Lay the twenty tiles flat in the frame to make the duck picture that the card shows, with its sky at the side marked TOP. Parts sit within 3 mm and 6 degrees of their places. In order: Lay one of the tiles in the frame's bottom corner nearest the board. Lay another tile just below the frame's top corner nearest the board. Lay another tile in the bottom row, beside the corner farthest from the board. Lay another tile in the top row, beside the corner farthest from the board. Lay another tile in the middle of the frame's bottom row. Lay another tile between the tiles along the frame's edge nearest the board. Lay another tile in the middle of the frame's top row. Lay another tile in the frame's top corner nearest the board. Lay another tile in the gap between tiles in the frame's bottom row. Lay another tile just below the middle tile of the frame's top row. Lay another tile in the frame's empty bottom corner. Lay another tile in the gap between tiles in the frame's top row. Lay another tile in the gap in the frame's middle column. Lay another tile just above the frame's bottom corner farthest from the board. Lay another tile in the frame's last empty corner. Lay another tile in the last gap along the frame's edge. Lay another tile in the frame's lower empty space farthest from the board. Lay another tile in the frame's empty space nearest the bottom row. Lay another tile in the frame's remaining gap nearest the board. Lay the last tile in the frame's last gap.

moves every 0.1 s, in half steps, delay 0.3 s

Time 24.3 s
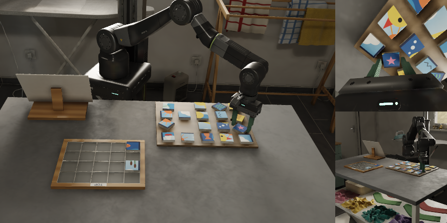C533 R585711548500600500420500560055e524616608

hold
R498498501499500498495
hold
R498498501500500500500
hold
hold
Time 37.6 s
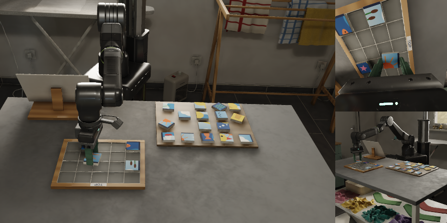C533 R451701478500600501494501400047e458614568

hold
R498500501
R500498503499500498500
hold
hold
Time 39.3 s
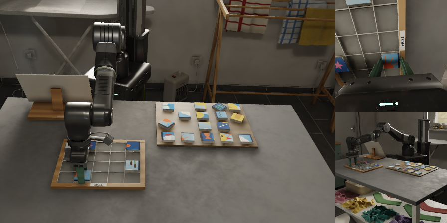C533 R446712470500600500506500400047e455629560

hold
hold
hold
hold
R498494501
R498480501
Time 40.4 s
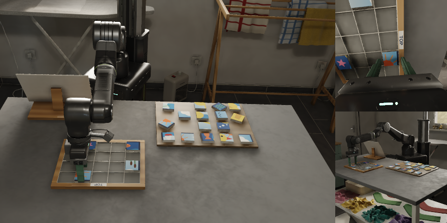C533 R446707470500600500506500400055e455628560

R596478565
R598488568
R601496568
R601496568
R601498568
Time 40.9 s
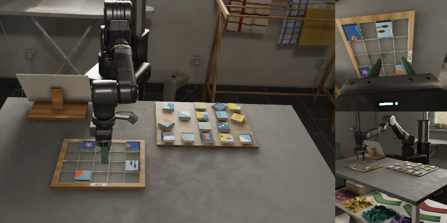C533 R466699483500600499506499400055e463613570

R600498569502502499500
R601498568
R601498568
R602498570
R601498571
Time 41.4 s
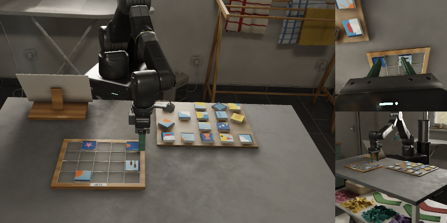C533 R491699499500600500505500400055e476601583

R601496568
R601498568
R601498568
R600498569500502500500
R601498568
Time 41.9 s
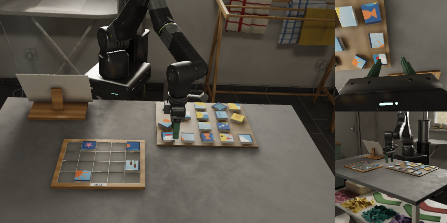C533 R522699519500600500505500400055e489597594

R601502568
R601510568
R597516566
R583520557
R566520545
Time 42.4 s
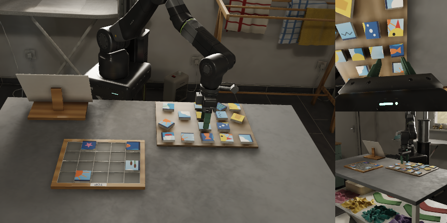C533 R550699538499600500504500400055e502597604

R539516528
R517510512
hold
R498500501
hold
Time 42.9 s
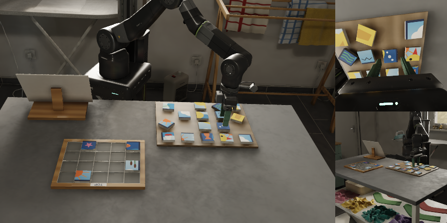C533 R568704549499600500504500400055e513602610

hold
R498516501
R497532502
R497532502
R498522501500500500488
R498512501
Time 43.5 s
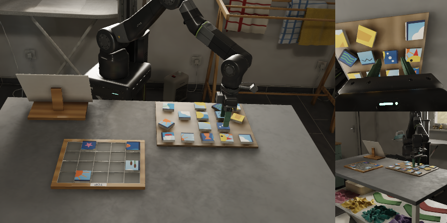C533 R568706550500600500504500400055e514603610

hold
R498498501
hold
hold
hold
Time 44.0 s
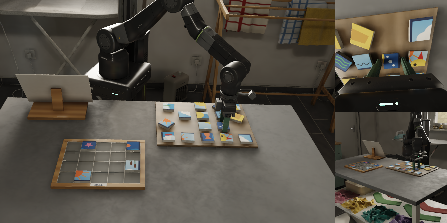C533 R568712550500600500504500400055e515605609

R498498501499500498495
hold
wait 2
R498478501
R497460500500502500500
R485452497500510500500
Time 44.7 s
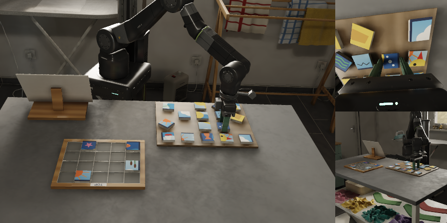C533 R568712550500600500504500400047e515605609

R470456491500524500500
R442462481500544500500
R418470473500564500500
R403480467500576500500
R397490466501580502500
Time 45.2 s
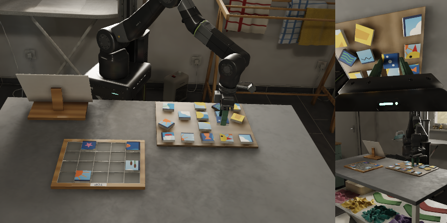C533 R565703549500600500495500400047e511600610

R396496464501582502500
R396496464500584500500
R396498464500584500500
R396498464500582500500
R395498465498582501500
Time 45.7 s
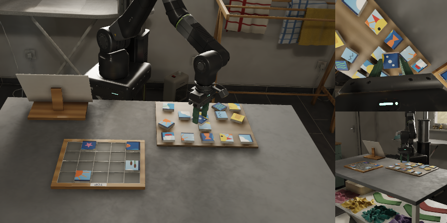C533 R540699540500600500432500427047e498592607

R395498465498584501500
R396498464500584500500
R397498466500582500500
R397498466500582500500
R396498464500582500500
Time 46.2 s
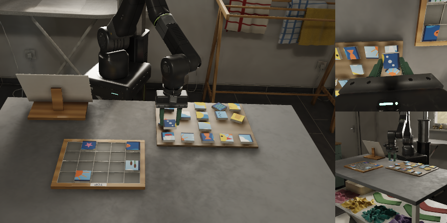C533 R512699530500600500400500497047e484588602

R396500464500582503500
R397502466500584503500
R397508466500584500500
R399512467500580500500
R412516472498568501500
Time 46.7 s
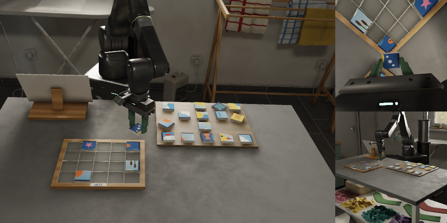C533 R483699519500600500427500568047e471588595

R433518479498554501500
R459512486498534501500
R481508495500516500500
hold
R498500504
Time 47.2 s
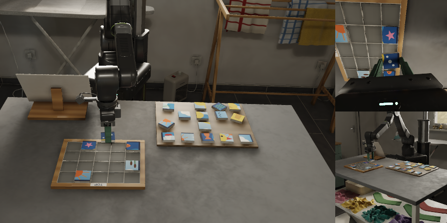C533 R459703511500600500487500599047e461592587

hold
hold
R500514503
R501528502
R500530500
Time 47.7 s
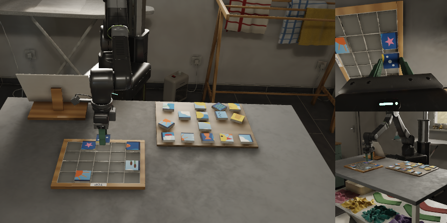C533 R457704510500600500494500600047e460593586

R498522501
R498516504
R500510503
R500504503
hold
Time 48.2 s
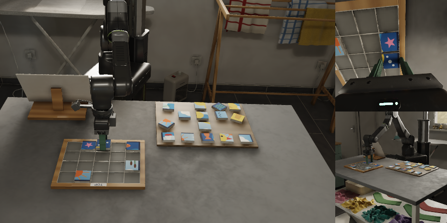C533 R457711510500600501494499600047e460596583

hold
hold
R498500501498500501510
R498500501498500501508
hold
hold
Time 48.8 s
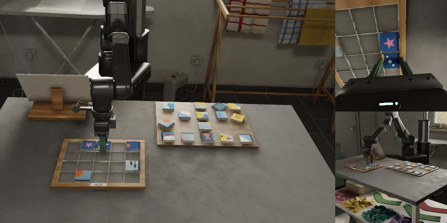C533 R457712510500600500494500600047e460596583

R500494503
R500480503
R501464504
R508456514
R519454528
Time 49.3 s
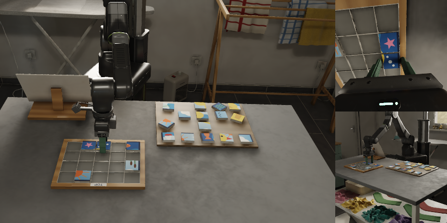C533 R457712510500600500494500600055e460596583

R539458553500502500500
R558464574500504500500
R570476587
R572488593502504499500
R574496595
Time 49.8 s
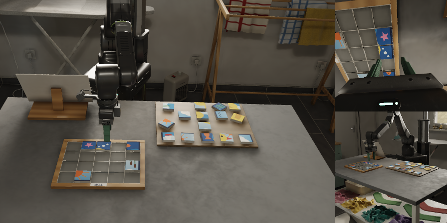C533 R462702516499600500494500600055e462589592

R575498596499504498500
R575498596
R575498596502504499500
R575500593
R575504593502504499500
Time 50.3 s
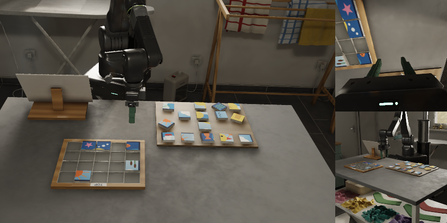C533 R482699540500600499498501600055e469579609

R574510595
R572516593500502500500
R561520579500502500500
R548520562502502499500
R528516536502502499500
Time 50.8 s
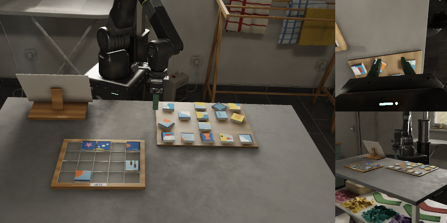C533 R503700566500600500501500600055e476574624

R514512517
R502506506
hold
hold
hold
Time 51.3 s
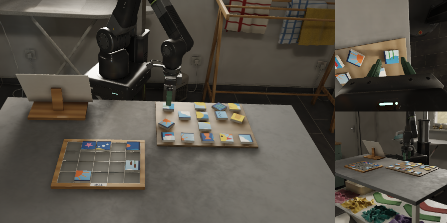C533 R514705580499600500503500600055e482574629

R500516500
R500530500
R499532498
R497524500499500498488
R497514502
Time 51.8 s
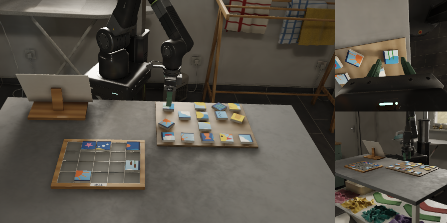C533 R514706580500600500503500600055e483575628

R498504501500500500500
hold
hold
R498500501500500500495
hold
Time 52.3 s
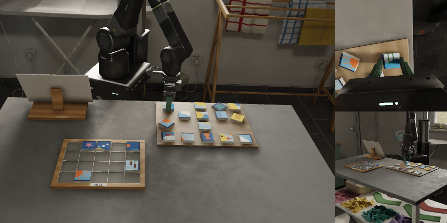C533 R514712580500600500503500600047e487577625

hold
R498480501
R497460500500498500500
R493454488500492500500
R487456470500482500500
R477462442500466500500
R466470417500452500500
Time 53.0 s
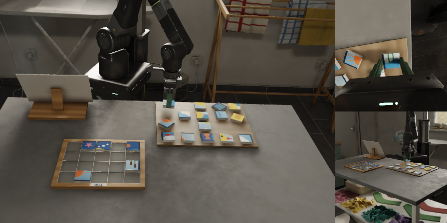C533 R514706580500600500501500600047e484575627

R460482400500442500500
R458490394500438500500
R458496394500436500500
R458498394498436501500
R458500394498436501500
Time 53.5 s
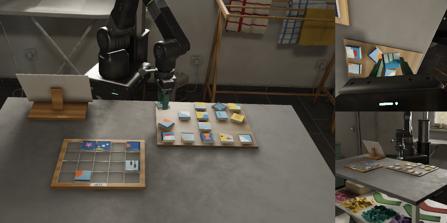C533 R506699559500600500462500592047e478575622

R458500394497436500500
R458500394499436498500
R458502394500436500500
R459508392498436501500
R460514397497438500500
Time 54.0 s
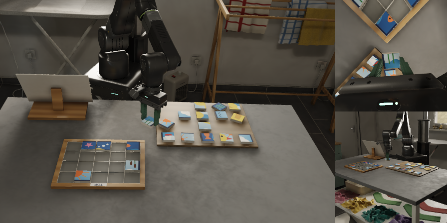C533 R495699530500600500416500554047e477584604

R465516413497446500500
R471516434498458501500
R483512462498474501500
R492508483500488500500
R498502497
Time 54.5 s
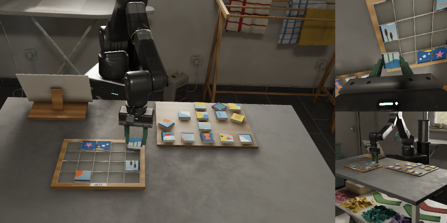C533 R485702503500600500400500502047e474598585

hold
hold
R500498503
hold
hold
R500498503
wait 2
R500512503
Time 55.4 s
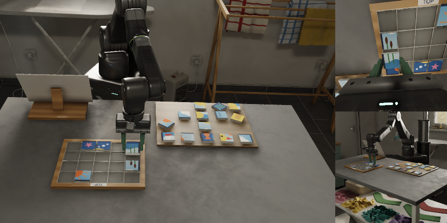C533 R483704499500600500400500494047e473603580

R500526503
R500528503
R500522503
R500516503
R500512503
hold
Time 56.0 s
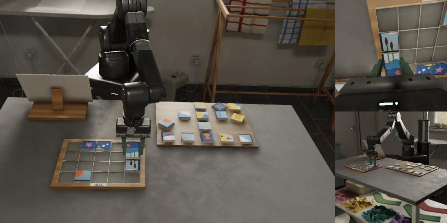C533 R484710499500600500400500494047e474605579

hold
R498498501
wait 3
R497498502499500498510
R498498504499500498508
hold
